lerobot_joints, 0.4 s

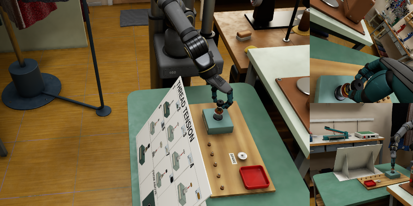R joints 57 35 68 106 -11 32 -39, 511 69 121, -1 0 -100, 70 72 -1, 24, tips 14 20 105, 20 56 105, 5 57 106. Torso joints 492. Base. Camera 1277 -230 840, -74 7 -67, 11 99 -2
{"j1.pos": 57.1, "j2.pos": 35.2, "j3.pos": 67.9, "j4.pos": 106.0, "j5.pos": -11.4, "j6.pos": 32.2, "j7.pos": -38.7, "grip.pos": 29, "thumb_x.pos": 14.2, "thumb_y.pos": 20.4, "thumb_z.pos": 105.0, "index_x.pos": 20.5, "index_y.pos": 56.2, "index_z.pos": 105.2, "middle_x.pos": 5.5, "middle_y.pos": 57.1, "middle_z.pos": 106.2, "t1.pos": 491.9, "forward.pos": 0.0, "left.pos": 0.0, "turn_left.pos": 0.0}

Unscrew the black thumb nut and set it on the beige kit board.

{"j1.pos": 18.1, "j2.pos": 11.5, "j3.pos": 28.8, "j4.pos": 115.5, "j5.pos": -29.5, "j6.pos": 20.5, "j7.pos": 32.6, "grip.pos": 39, "thumb_x.pos": 13.0, "thumb_y.pos": 17.5, "thumb_z.pos": 104.0, "index_x.pos": 19.5, "index_y.pos": 60.6, "index_z.pos": 105.2, "middle_x.pos": 5.5, "middle_y.pos": 61.1, "middle_z.pos": 105.2, "t1.pos": 491.8, "forward.pos": -0.2, "left.pos": 0.0, "turn_left.pos": 0.0}
